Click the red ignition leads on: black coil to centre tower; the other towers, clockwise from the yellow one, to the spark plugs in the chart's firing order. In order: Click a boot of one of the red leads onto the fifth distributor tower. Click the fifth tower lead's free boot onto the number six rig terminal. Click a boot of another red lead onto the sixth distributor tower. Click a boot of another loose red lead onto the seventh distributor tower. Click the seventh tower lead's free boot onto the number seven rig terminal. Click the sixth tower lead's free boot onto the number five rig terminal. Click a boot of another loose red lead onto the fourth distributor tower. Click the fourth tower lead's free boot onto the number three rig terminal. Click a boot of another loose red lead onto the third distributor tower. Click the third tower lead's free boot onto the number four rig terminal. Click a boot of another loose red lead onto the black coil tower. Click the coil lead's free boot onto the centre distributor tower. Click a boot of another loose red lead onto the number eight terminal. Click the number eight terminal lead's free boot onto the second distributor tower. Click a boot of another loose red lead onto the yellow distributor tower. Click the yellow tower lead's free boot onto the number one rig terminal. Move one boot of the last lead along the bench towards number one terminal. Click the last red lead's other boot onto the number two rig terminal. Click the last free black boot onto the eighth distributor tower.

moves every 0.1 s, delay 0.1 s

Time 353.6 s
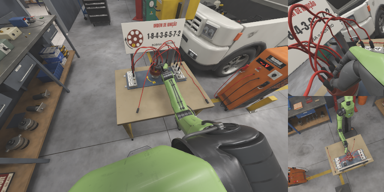C556 R528631416439545566575505566001t515534624i516557625m506543574r490541565e554620297 E482556

Rt506543474i508462474m500500497r500500497
Rt506543474i508461473m500500497r500500497
R500504500m500500497r500500497
R500507500t506543474i509460472m500500497r500500497
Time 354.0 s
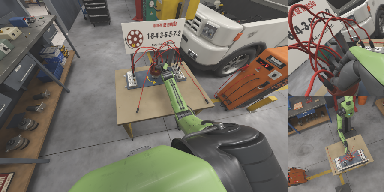C556 R528631416439544566575505566000t516537623i517556625m506544570r490541561e554620297 E482556

R500511499i509459472m500500497r500501497
R500514499499499500500
R499518499m500500497r500501498
R499521499
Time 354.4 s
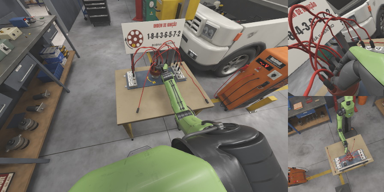C555 R528631417438543566574504567000t516538623i517558625m506544566r490542558e554620297 E482556

R498524498
R498526497497499499500m500501498r500501499
R498528497
R498527497
